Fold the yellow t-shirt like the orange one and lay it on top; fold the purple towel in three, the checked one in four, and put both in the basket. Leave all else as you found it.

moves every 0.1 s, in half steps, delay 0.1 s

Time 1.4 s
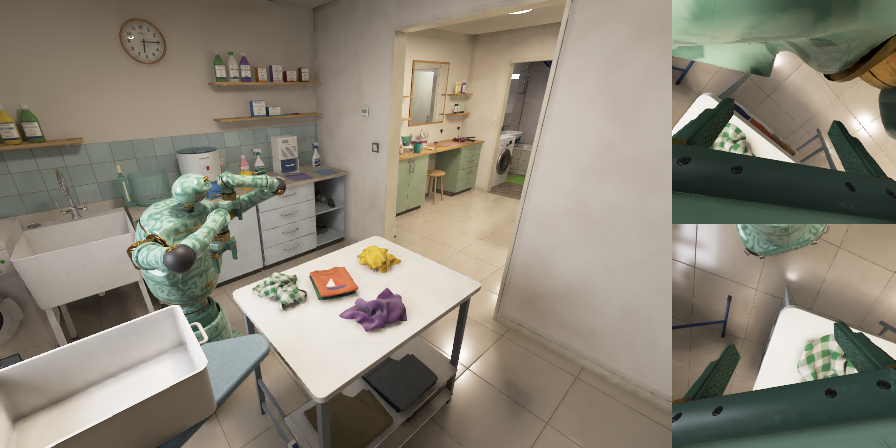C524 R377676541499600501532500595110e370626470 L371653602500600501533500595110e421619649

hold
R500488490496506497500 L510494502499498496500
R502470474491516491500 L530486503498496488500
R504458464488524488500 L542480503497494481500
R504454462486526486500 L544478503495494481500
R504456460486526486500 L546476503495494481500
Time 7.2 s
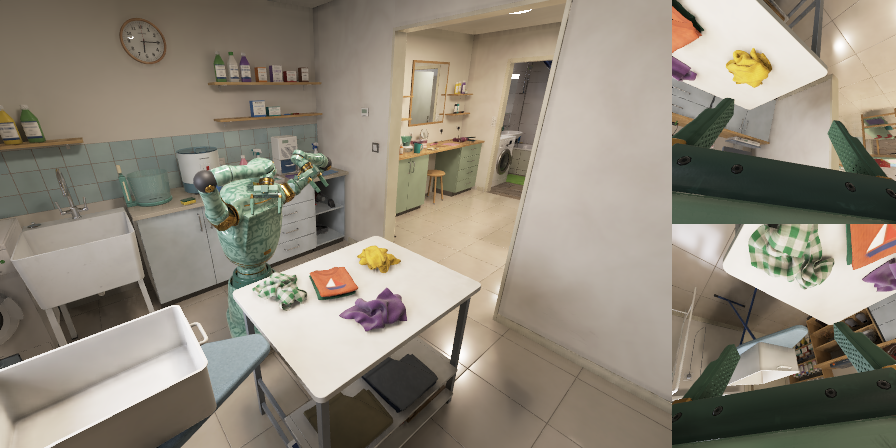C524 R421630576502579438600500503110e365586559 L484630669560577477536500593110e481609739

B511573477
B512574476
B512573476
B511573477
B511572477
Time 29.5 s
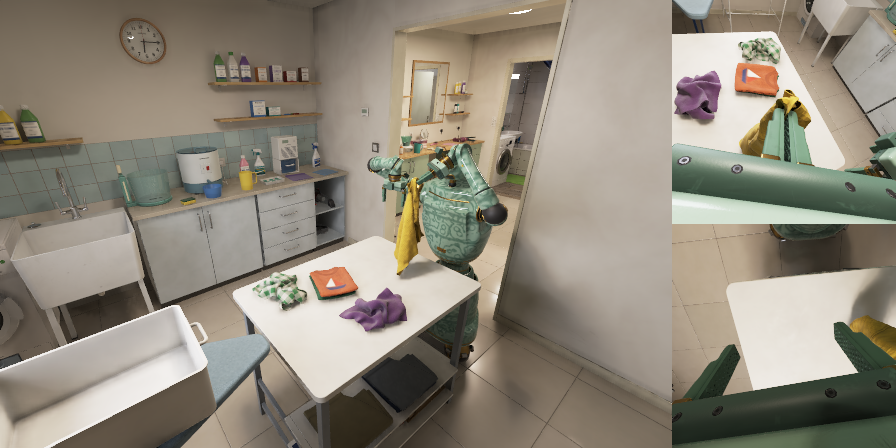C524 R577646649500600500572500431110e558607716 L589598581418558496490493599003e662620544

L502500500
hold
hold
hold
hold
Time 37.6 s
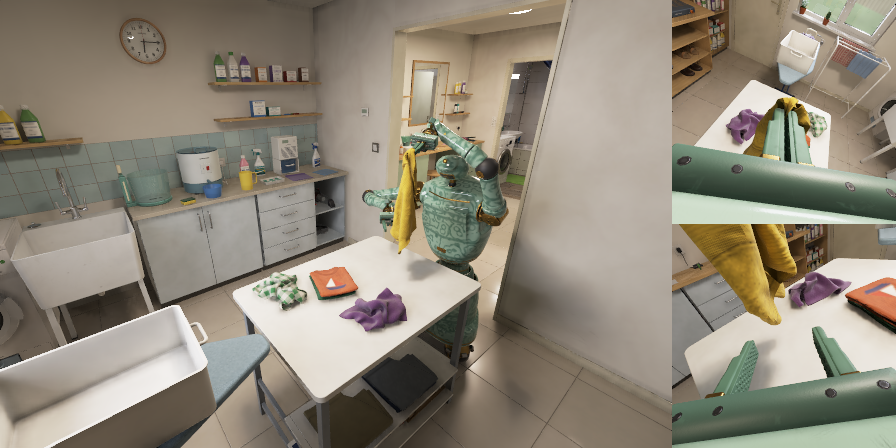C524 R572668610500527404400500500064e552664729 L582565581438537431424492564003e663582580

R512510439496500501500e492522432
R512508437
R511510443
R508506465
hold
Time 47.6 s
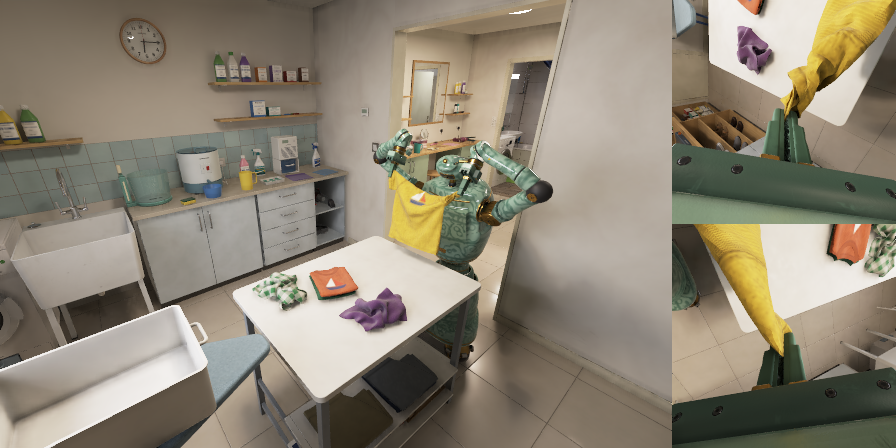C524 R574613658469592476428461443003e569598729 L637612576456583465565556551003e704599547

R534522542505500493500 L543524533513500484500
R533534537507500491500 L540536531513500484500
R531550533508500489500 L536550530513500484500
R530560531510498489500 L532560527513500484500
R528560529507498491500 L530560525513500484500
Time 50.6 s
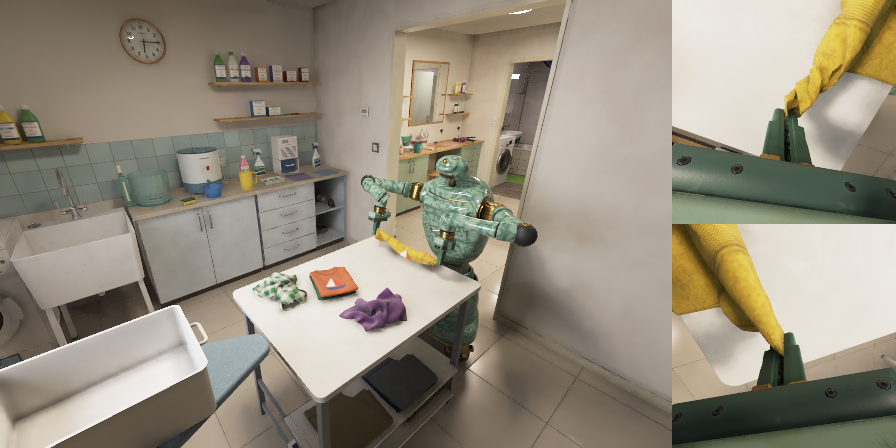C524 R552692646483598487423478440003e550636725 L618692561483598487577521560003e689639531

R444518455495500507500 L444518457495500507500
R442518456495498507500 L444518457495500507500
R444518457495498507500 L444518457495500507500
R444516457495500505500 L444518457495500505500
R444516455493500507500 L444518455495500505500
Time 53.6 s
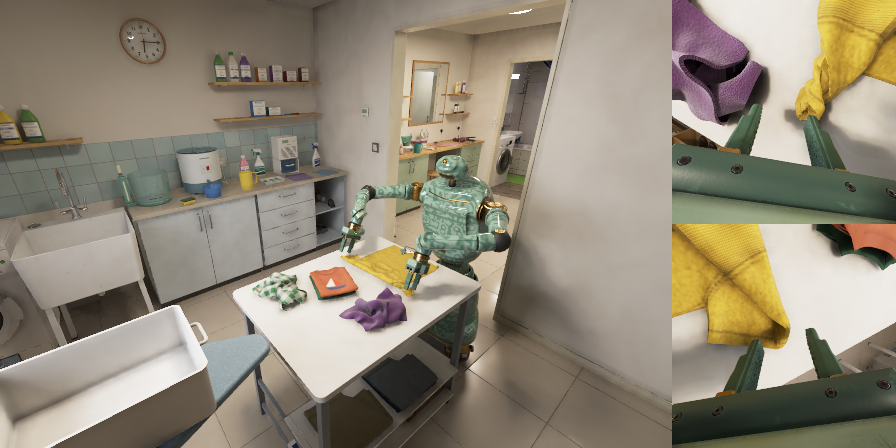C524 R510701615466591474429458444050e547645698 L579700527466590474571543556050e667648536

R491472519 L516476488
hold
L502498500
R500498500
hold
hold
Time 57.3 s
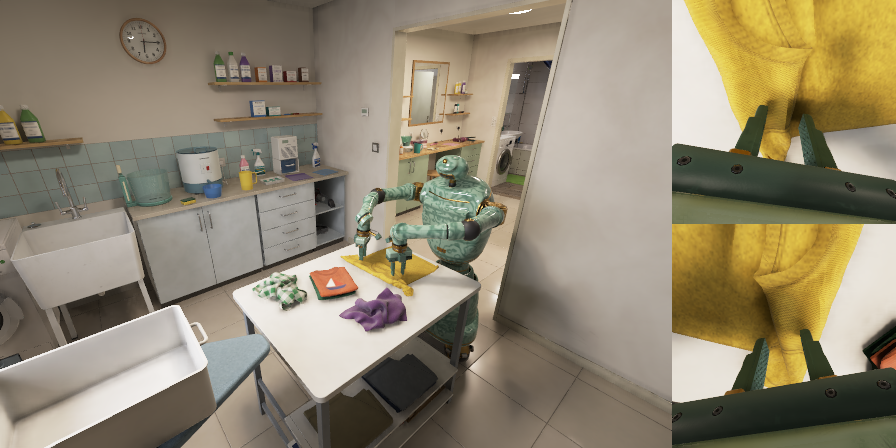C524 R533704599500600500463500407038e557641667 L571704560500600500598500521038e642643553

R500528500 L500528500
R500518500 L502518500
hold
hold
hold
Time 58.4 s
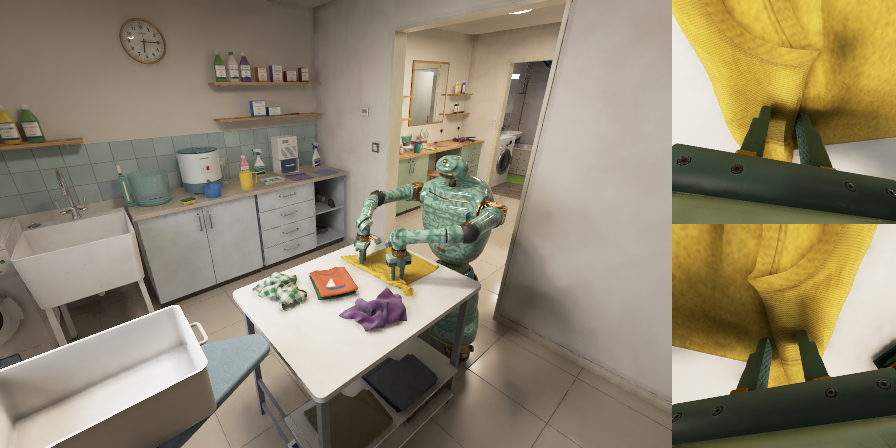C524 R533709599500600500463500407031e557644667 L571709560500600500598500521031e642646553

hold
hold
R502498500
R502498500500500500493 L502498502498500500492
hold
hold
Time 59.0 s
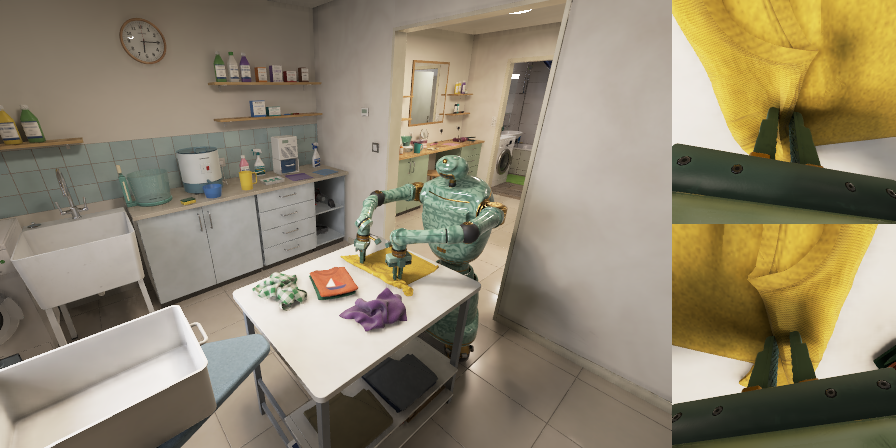C524 R533709599500600500462500407016e557644667 L571709560500600500598500521015e642646553

hold
R500498500500500500493 L500500500500500500494
hold
hold
L502498500
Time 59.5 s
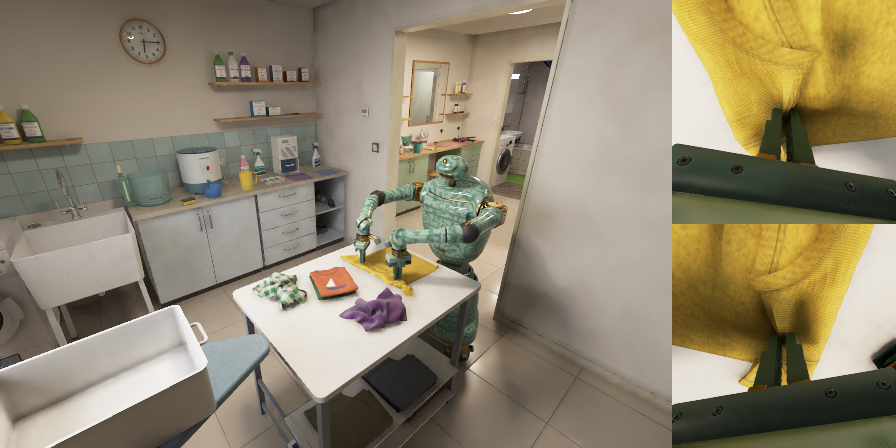C524 R533709599500600500463500407007e557644667 L571709560500600500598500521008e642646553

R502500500500500502495 L502498500500500500495
hold
hold
hold
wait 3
R505478505500504500500 L500478500500496500500
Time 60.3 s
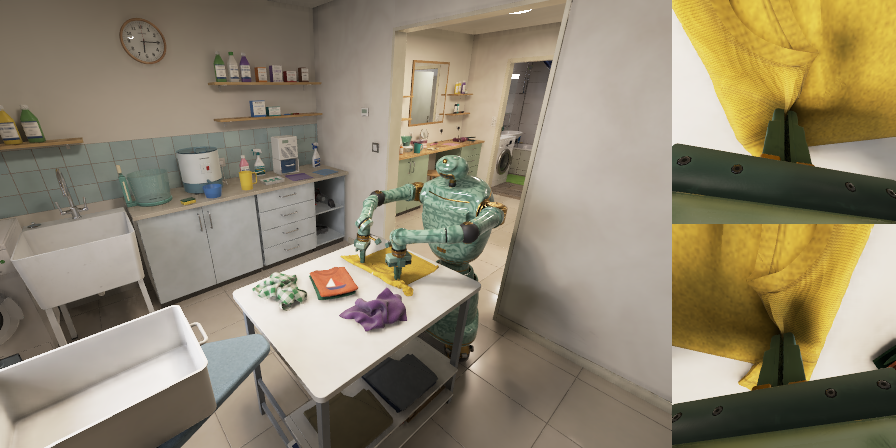C524 R533709599500600500462500407002e557644667 L571709560500600500598500521003e642646553

R509456507500510500500 L498458498500490500500
R511444508500514500500 L498444498500486500500
R511448508500514500500 L498446498500486500500
R509450507500512498500 L497448495500488500500
R509448509500512498500 L498448498500488500500
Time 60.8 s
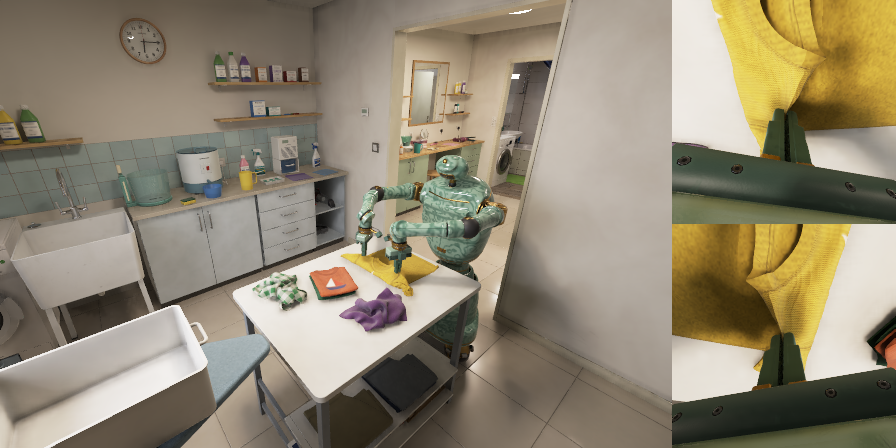C524 R535699601499600500454500411002e556638670 L570698559500600500595500530003e642641554

R516446513500516500500 L509448506500486500500
R524446516500520500500 L520446511500484500500
R526446516500520500500 L524444514500484500500
R526444516500520500500 L524444516500484500500
R524444518500520500500 L526446516500484500500
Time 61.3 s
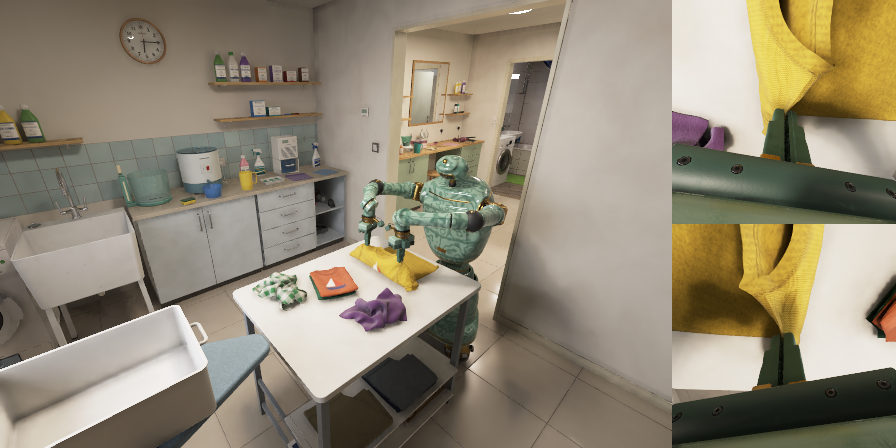C524 R540685604500600500441500419002e555630674 L573685561500600500590500543003e644633553

R525446518500520498500 L526444516500484500500
R526446516500520498500 L526444516500486500500e519476493
R525446518498520500500 L527446518500486500500
R531446521497516504500 L531446521500488502500
R536446526495510505500 L536446526497492506500
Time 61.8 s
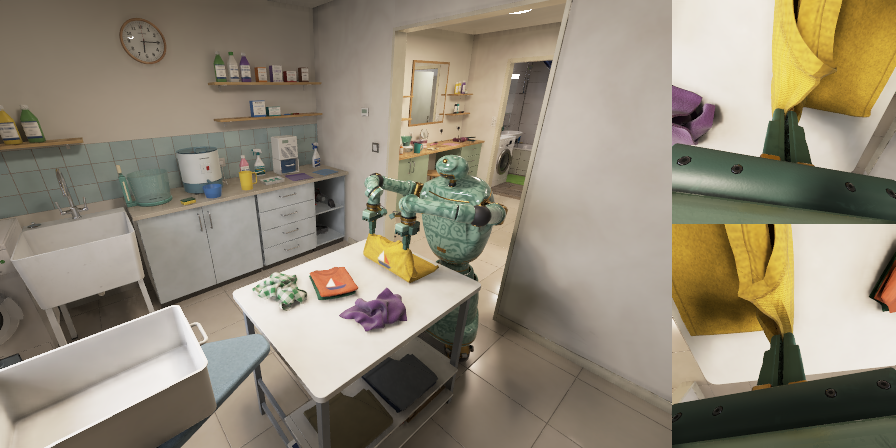C524 R546671608500600499427499431002e556622680 L580671565499600499584501554002e649625550

R540444529495506507500 L538444528495494507500
R540446531495506507500e499478534 L540444529495494507500
R540446531495506505500e501478531 L540444529495494507500
R538446528493506505500 L538446526495494507500
R538444528493506507500 L538446528495494507500
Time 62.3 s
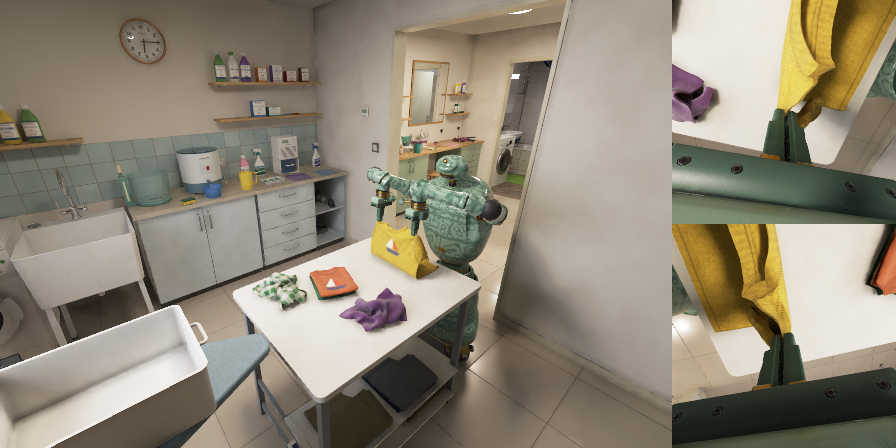C524 R556657616493600495424491436002e555615689 L590657572493600495580509559002e658617548

R536448528495506507500 L536448528495494505500
R524468518 L525466518497496504500
R509488506
L500500498
hold
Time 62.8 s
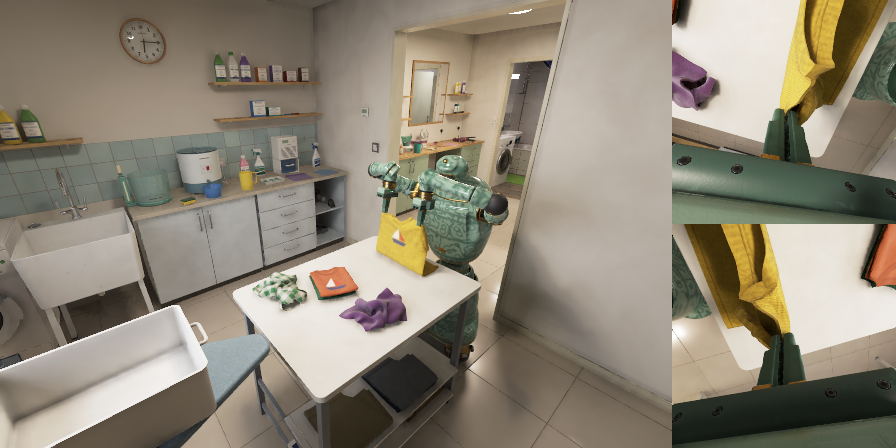C524 R562648620489599492422486439002e557610694 L596648576489599492578514561002e663612547

hold
hold
hold
hold
hold
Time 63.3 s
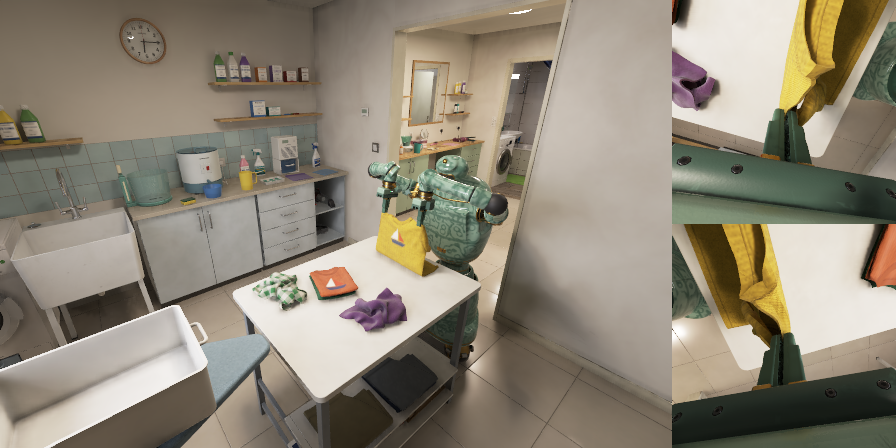C524 R562648620489599492422486439002e557610694 L596648576489599492578514561002e663612547

hold
hold
hold
hold
hold
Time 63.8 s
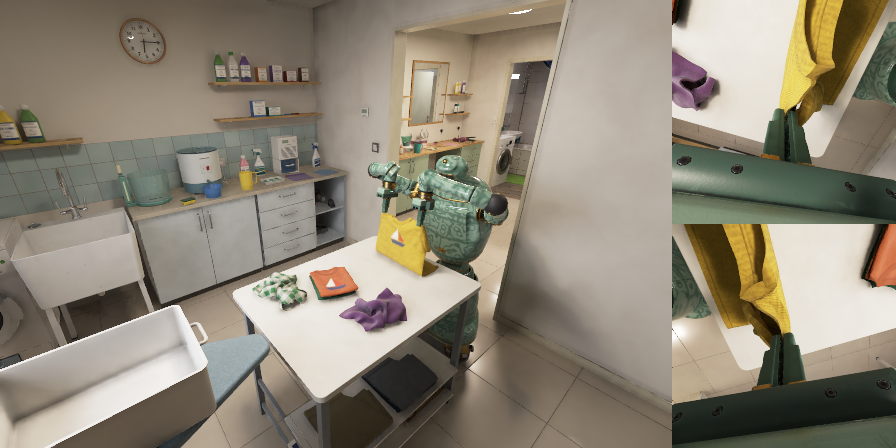C524 R562648620489599492422486439002e557610694 L596648576489599492578514561002e663612548

hold
hold
hold
hold
hold
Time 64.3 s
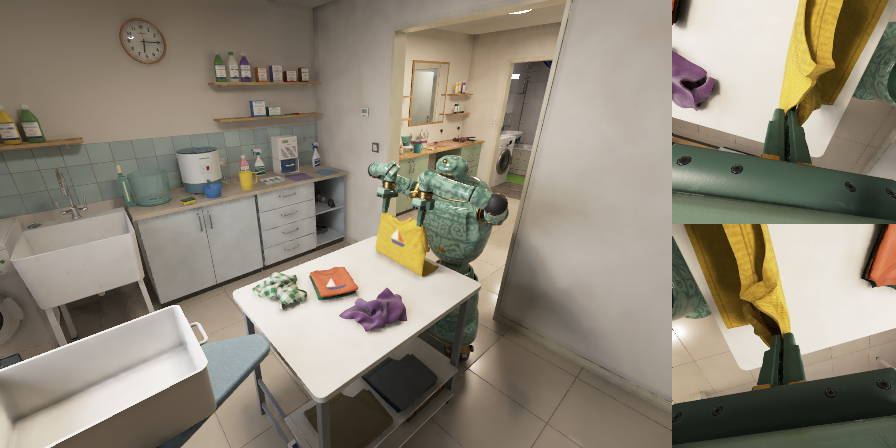C524 R562648620489599492422486439002e557610694 L596648576489599492578514561002e663612548

hold
hold
hold
hold
hold
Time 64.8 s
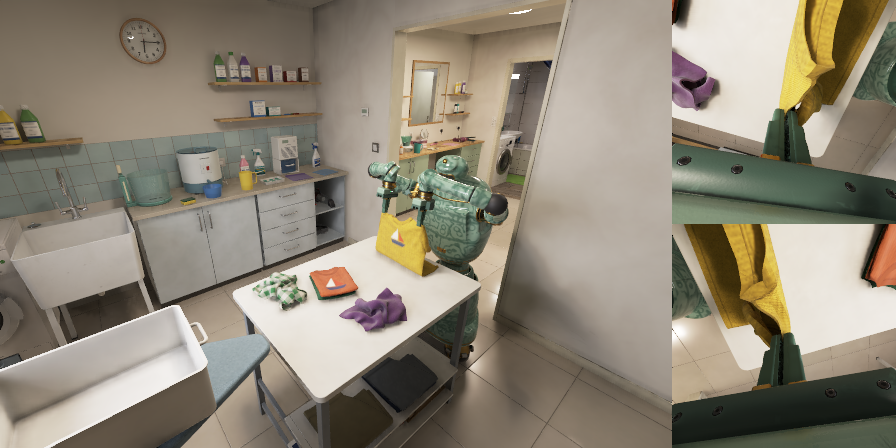C524 R562648620489599492422486439002e557610694 L596648576489599492578514561002e663612548

hold
hold
hold
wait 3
R518476513498500502500 L519476511498500502500
R535454524497500504500 L535454522497500504500
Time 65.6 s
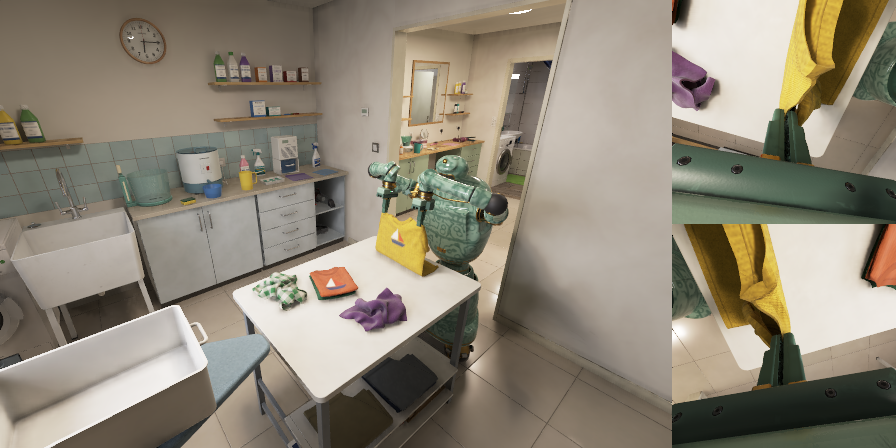C524 R562648620489599492422486439002e557610694 L596648576489599492578514561002e663612547

R544442529495500503500 L544442529495500505500
R542444527497500504500 L544444529
R538446526497500504500 L540446527498500502500
R540446527497500504500 L540446527497500504500
R542444529497500504500 L542444527497500504500
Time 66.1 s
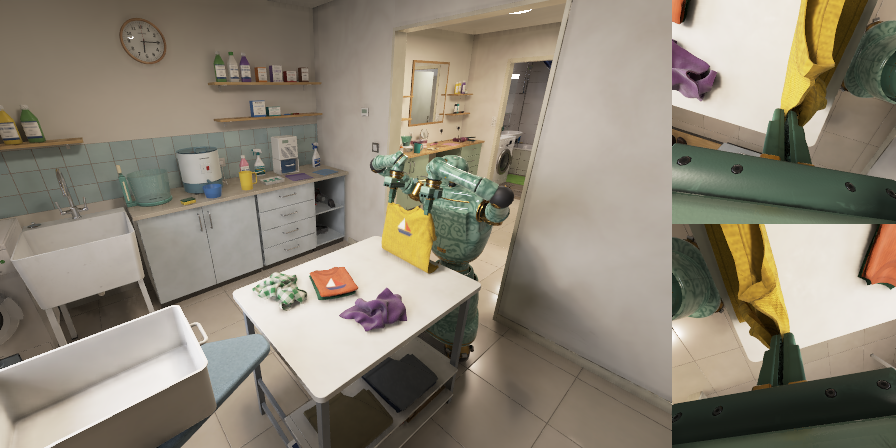C524 R571636626486598489423482439002e561602699 L605636582486598489578518561002e669604549

R544446529497500504500 L542446527497500504500
R548450530497500504500 L546450529497498504500
R552454532497500504500 L551454534495498503500
R555456535497500506500 L555454535495500505500
R555456537495500505500 L555454537497500506500
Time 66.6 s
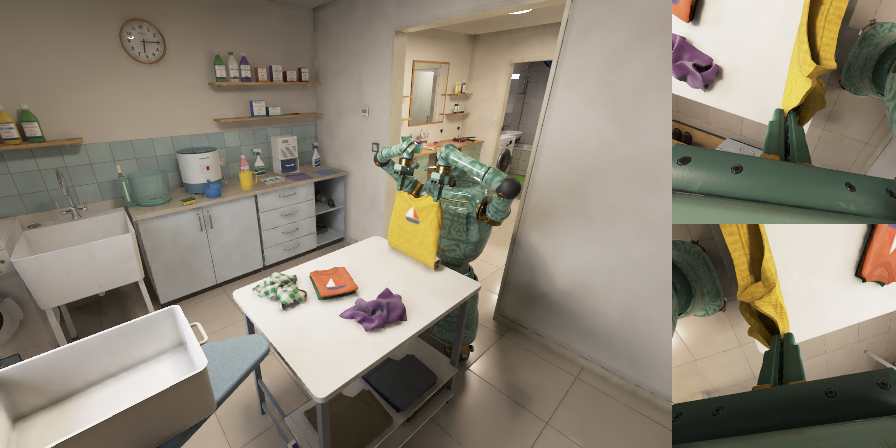C524 R581623633483598486423478440002e567594704 L616623589483598486576522561002e676596553

R555456535495500503500 L555456535497500504500
R553460535497502504500 L553460535497500504500
R548486530500500502500 L546486529e511492506
R540512527502500498500 L540512527500500498500
R533528523503500494500 L533528523503500494500
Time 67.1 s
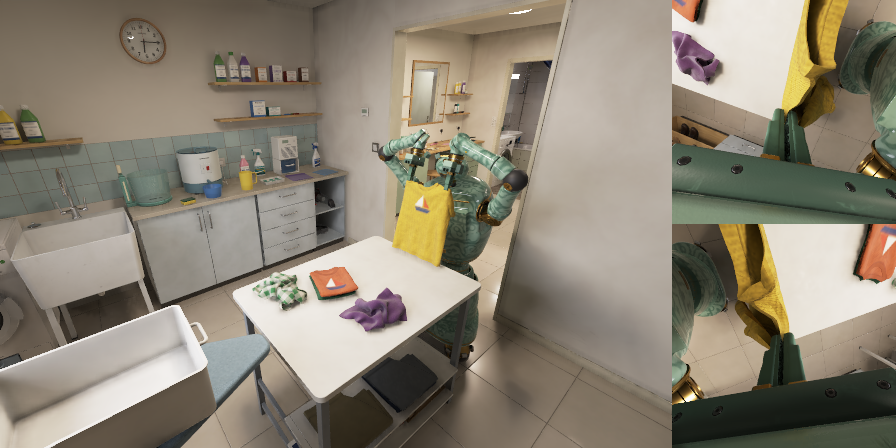C524 R595613642478596483424472441002e573588708 L630613598478596483575527560002e683590557

R529532521503500494500 L531532523505500495500
R522542516505500495500 L522542516505500495500
R511556506505500495500 L509554506503500494500
R500564500505500495500 L498562500503500494500
R498564500505500495500 L498564500505500495500
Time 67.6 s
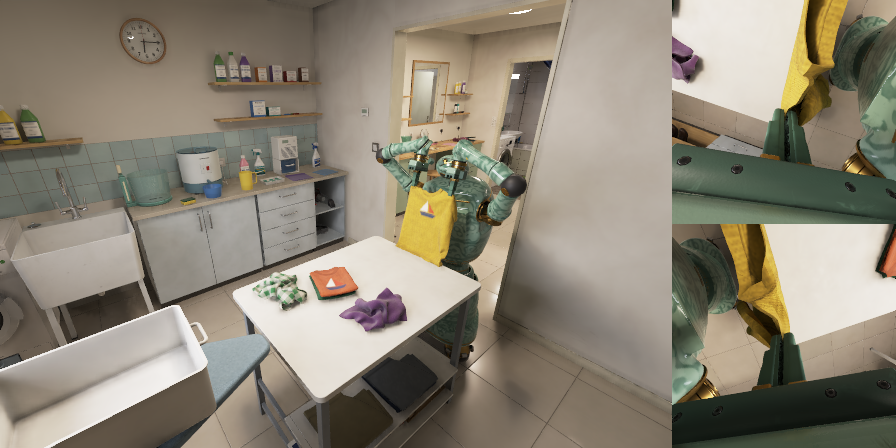C524 R603623647482597486423477440002e569593707 L637623603482597486576523560002e680595552

R502562500503500494500 L502562500505500495500
R502560498503500494500 L502562500505500497500
R491560494 L493560495503500496500
R482560487502500498500 L484560487
R480558485502500498500 L478558484502500498500
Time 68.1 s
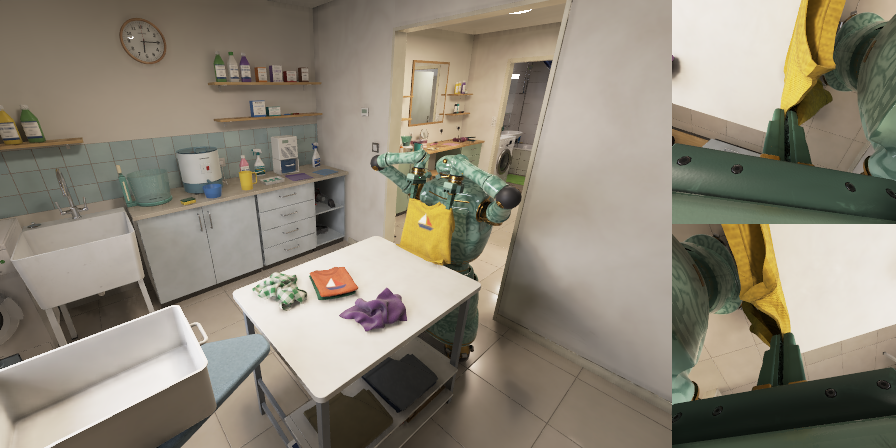C524 R602640646486598489422483439002e561602703 L636640602487598489577517561002e674606546

R480558483 L478558482
R480558485500500498500 L480558483502500498500
R478558484500500498500 L480558485
R478558484500500498500 L480558485
R478556482 L478556482500500498500
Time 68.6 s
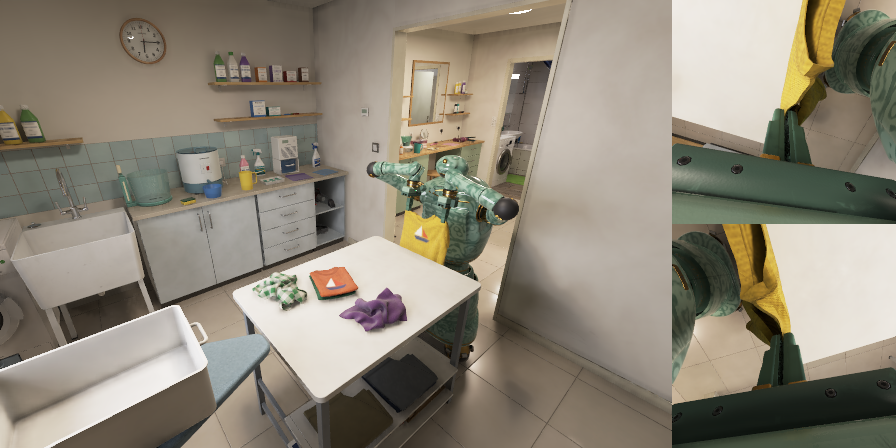C524 R597654643488599491422485439002e556611700 L631654598488599491578515561002e671616542

R471552477 L471552475500500500500
R462548472500500502500 L462548470
R458546469 L461546467
R458546469 L461546467498500502500
R460546469497500504500 L459546467497500504500
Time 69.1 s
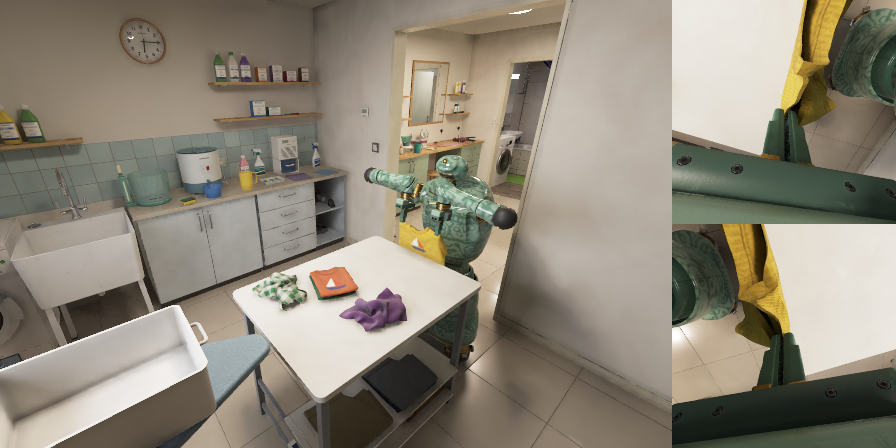C524 R588670636489599491422486439002e552619699 L623670591489599491578514561002e670624538

R458546469 L459546467497500504500
R459546467 L461546467
R459546467498500502500 L461544467498500502500
R460544469497500504500 L458544469
R458542469 L458544469497500504500
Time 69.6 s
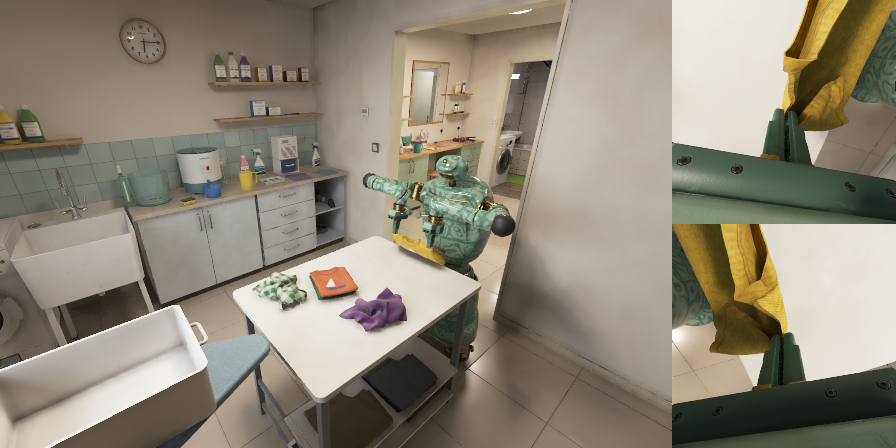C524 R577682627487599490422484439002e550627696 L612682583488599490578516561002e669632537

R455536465497500504500 L455536465
R449528462 L452528460497500506500
R448522459497500506500 L450522460495500505500
R448520459495500505500 L450522460495500505500
R448520459495500505500 L450520460
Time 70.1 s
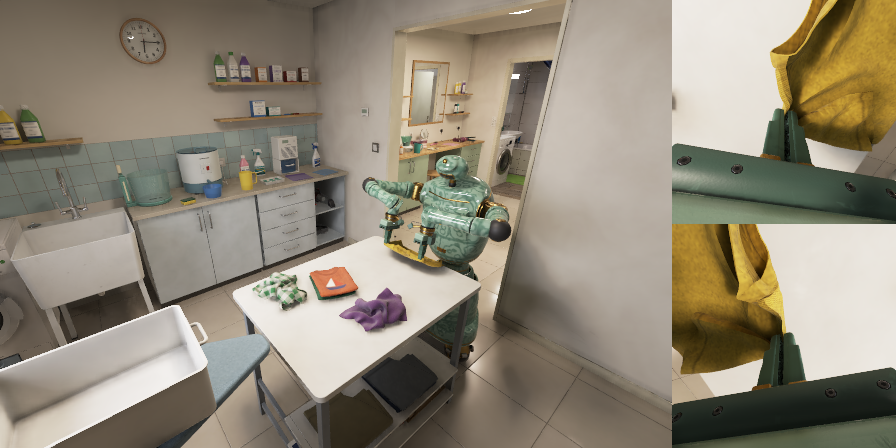C524 R565692618485598489423481439002e549632692 L599692573485598488577519561002e665637538

R448522459495500505500 L448522457497500504500
R448520459495500505500 L448522457495500505500
R450522460497500506500 L450522460495500505500
R448520459497500506500 L450520460497500506500
R448520459495500505500 L450522460497500506500
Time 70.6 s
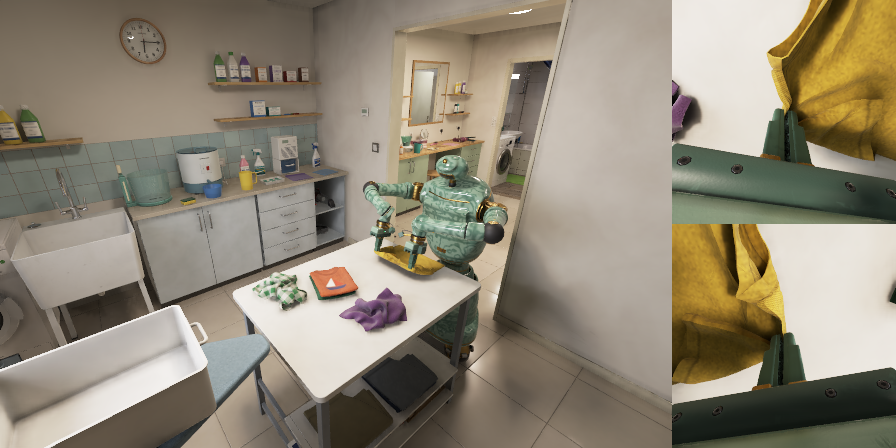C524 R551698607481597486423477440002e550636685 L586698562482597485576523560002e660640540

R448516459493500507500 L448518459495500507500
R448514459493500509500 L448514459493500509500
R448512457493500509500 L448512459493500509500
R446512457493500509500 L446512457493500509500
R446510457493500509500 L446512459493500509500
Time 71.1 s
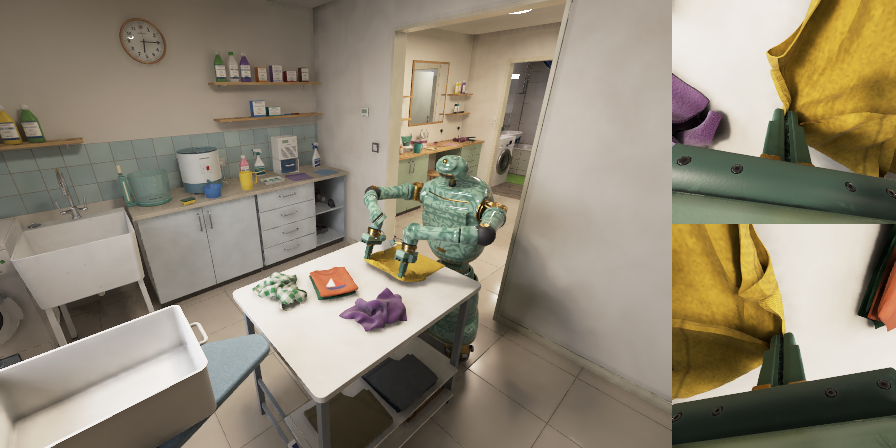C524 R537703596476595482425470441002e552641677 L572703551477595481575530559002e654645543

R448510457492500511500 L448512459492500511500
R448510457492500511500 L448512459492500511500
R452510460493500509500 L451512462493500509500
R470504475495500507500 L467506477
R489500490 L487500492497500504500
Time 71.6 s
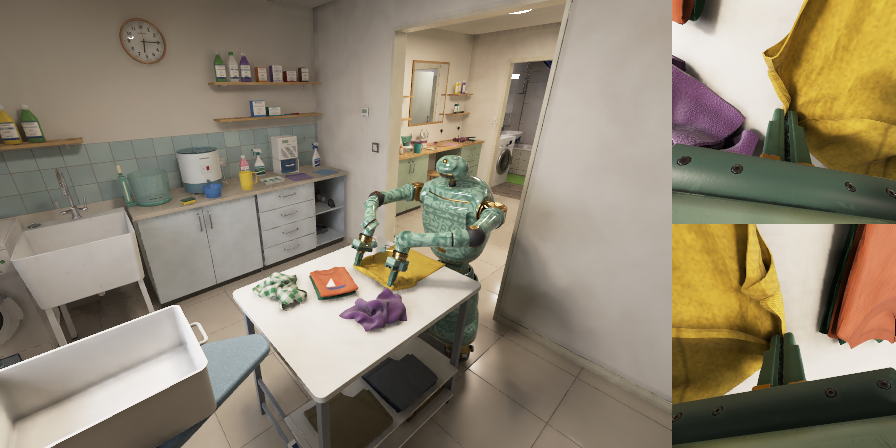C524 R523707585469592476427461443002e557647668 L558707540470592476572539557002e646649549

R500496500498500502500
hold
hold
hold
hold
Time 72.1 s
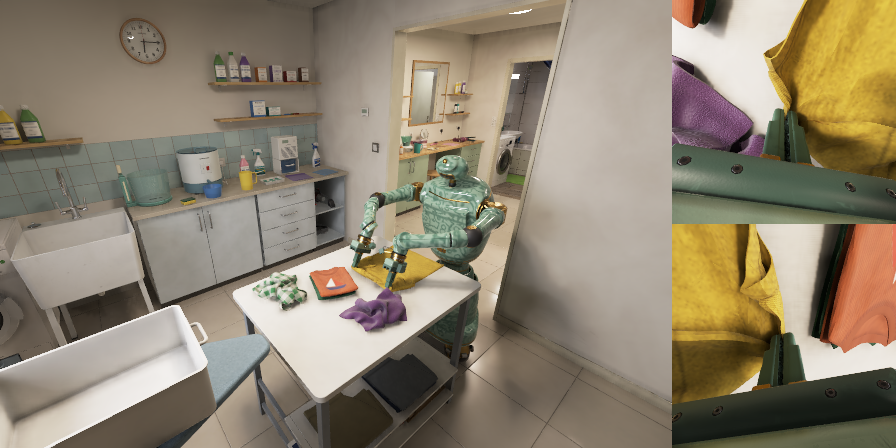C524 R521707583468591475428459444002e557647667 L556707539468591475572540556002e645650550

R498498498500500500510 L500498498500500500510
R494500497500500500512 L496500497500500500512
R495500495 L494502497
R497500495500500500508 L494502497500500500508
R497500495 L494500497
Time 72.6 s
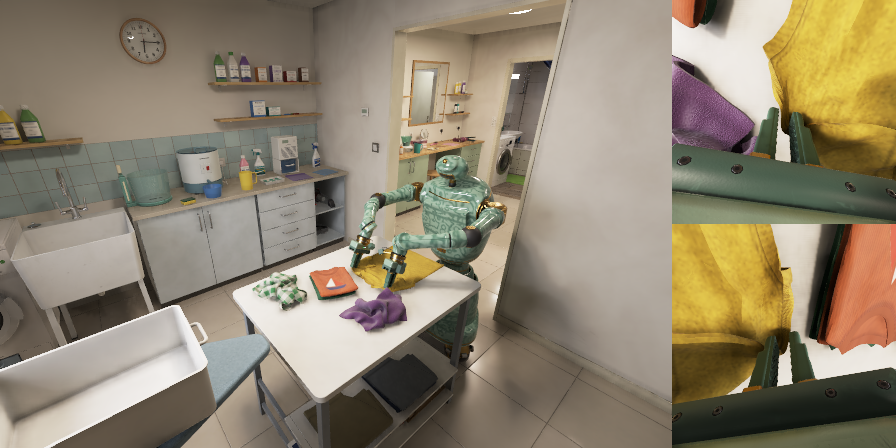C524 R520707583468591475428459444022e558648666 L555707538468592475572540557023e644650551

R495500495 L495500495500500502500
R491496493497500504500 L491494493497500504500
R487490490495500507500 L488490488495500505500
R486486488493500507500 L484486487493500507500
R485482490495500507507 L485482490495500507507
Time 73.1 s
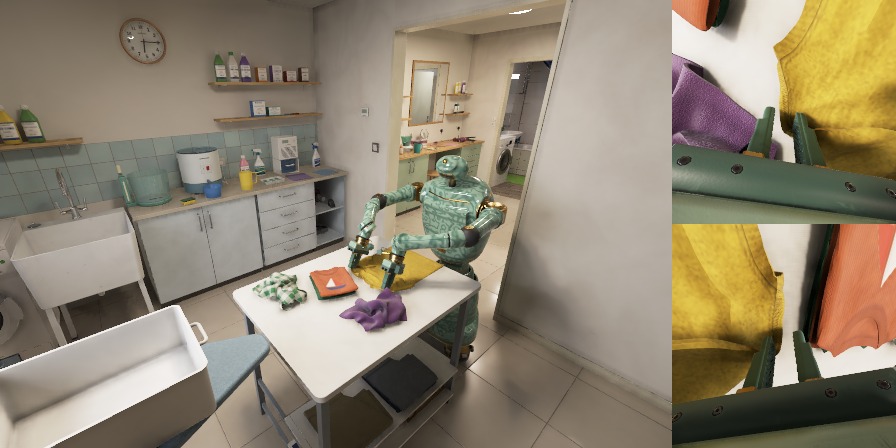C524 R518706581465590473429456445022e559648664 L552707536466590473571543556022e643650552

R491470493497500506500 L491468494497500506500
R498454498497500504510 L498454500497500504509
R504444503 L504446503e505480495
R503448505 L504450503500500500500
R502468502 L502470500
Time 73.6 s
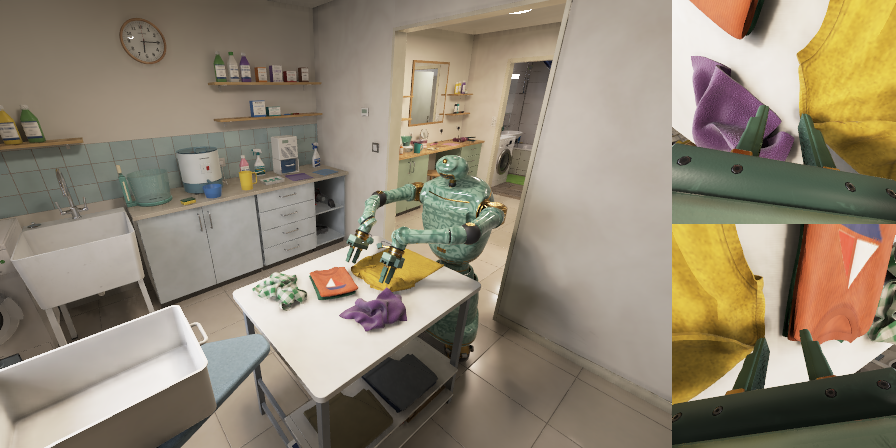C524 R516698579463588471431453446037e559644664 L551698535463588471569547555036e643647552

L502488500
hold
hold
R517480521506504491500 L522482512507496493503
R532466539511508481503 L545466523515492484500
R539456549514508478500 L556454527517490480500
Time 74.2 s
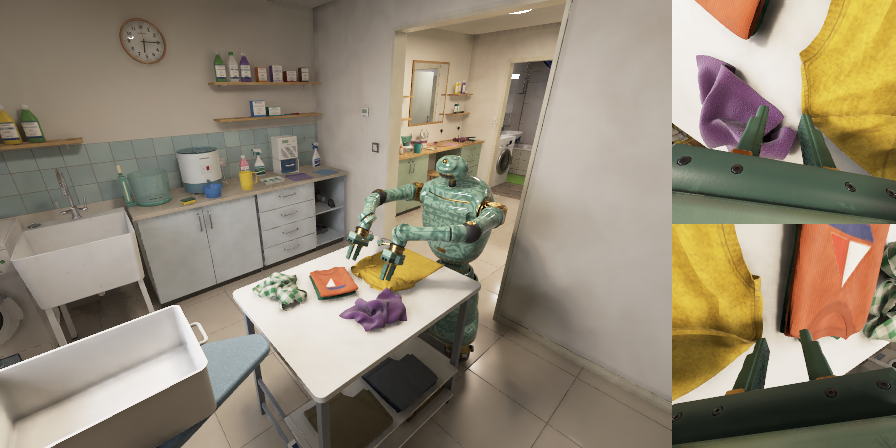C524 R517693581465589473429455446037e558641665 L552693536465589472570545556037e644644551

R541458549516508476504 L556456529519490481500
R539458551516510476500 L555458527520490479500
R541460551516510476500 L556458529520492479504
R541458551516510476500 L556456531520490479500
R541456549516510476504 L556456529520490479500
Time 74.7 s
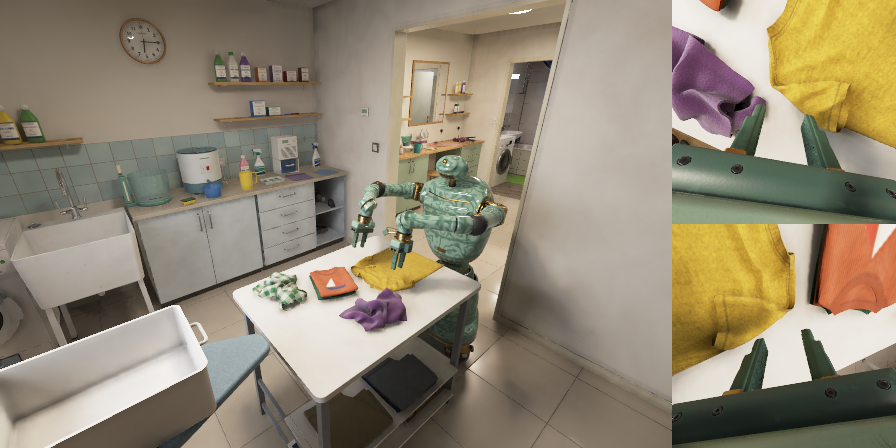C524 R527682593482597487418477448041e557631670 L566682543483597485570522567043e647634549

R541456549516510476500 L556456529520490479500
R537460546516510478500e502478512 L554458529519492481500
R525474532510506485500 L535472520512494488500
hold
hold
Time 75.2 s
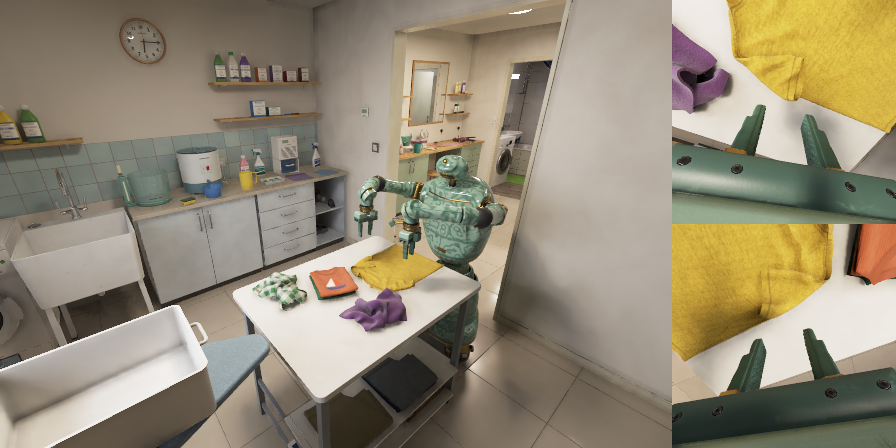C524 R536673604499600499412498453045e557624674 L579673549499600499567501574043e651627549

hold
R520502527500516498500 L489502519501490504500
R538508555500532500497 L476508537500478510500
R544512570498538500500 L468512548500474512500
R546512570500538498500 L468510548500474512500
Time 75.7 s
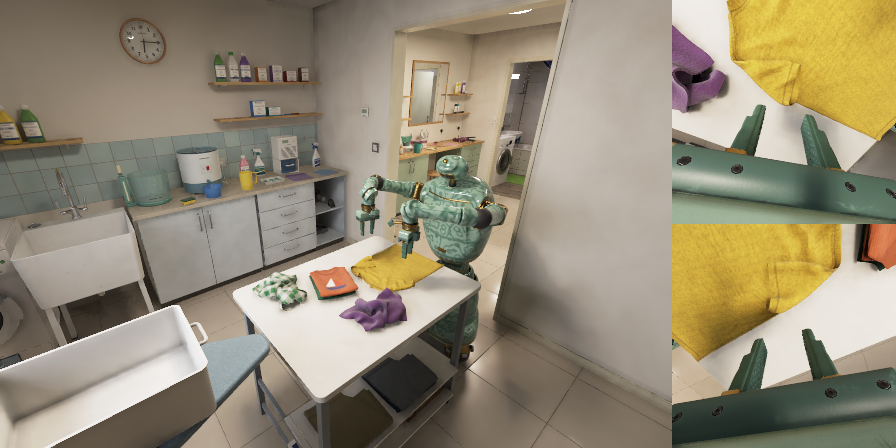C524 R540673609499600500407499462042e554624680 L577674552497600500561502579043e650628549

R548512566500538498500 L471510544500474512500
R548512566500540498500 L471510544500474512497
R548512568500540498500 L469510544500472512500
R546512568500540498500 L469510544500472512500
R548512568500538498500 L469512544500474512500
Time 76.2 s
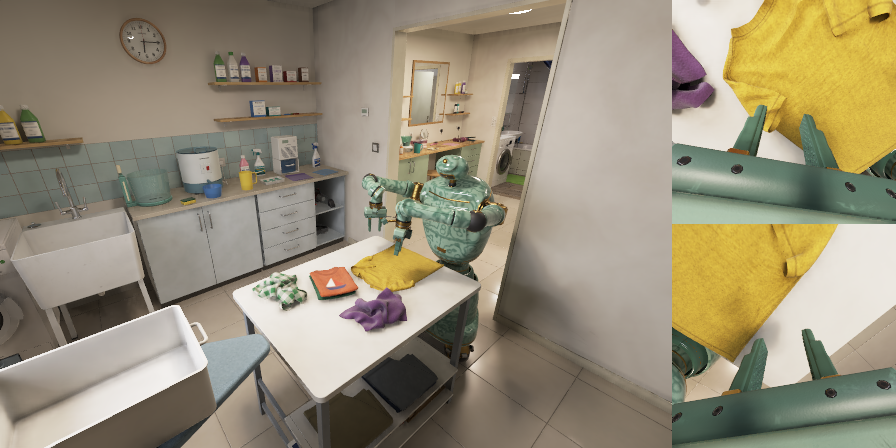C524 R552677627499600499400499496042e549628699 L569676564487599498539507592040e645632551

R549514564500538498500 L471512544500474512500
R549522548500540498500 L471520542500474512500
R550532530500540500497 L472530538504474513500
R553538521502538500500 L470536536506474511500e479542515
R554538519500538498500 L470536536504474511500
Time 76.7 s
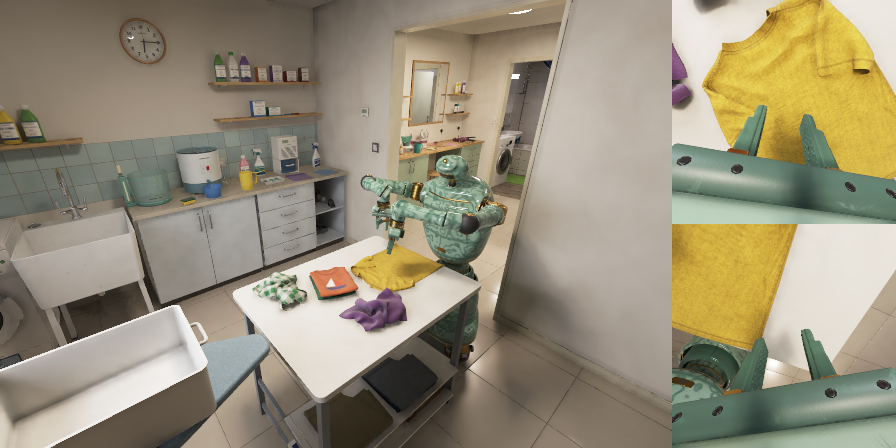C524 R564682641499600499405500531039e548633711 L560682575477597495515509598040e640638555

R551538520500538498500 L472536538504474511500
R551538520500538500500 L472534538504476513500
R552538518500538500500 L472536536506476513500
R552538518500538500500 L472536536506474513500
R551538520500538498500 L472536536504474511500
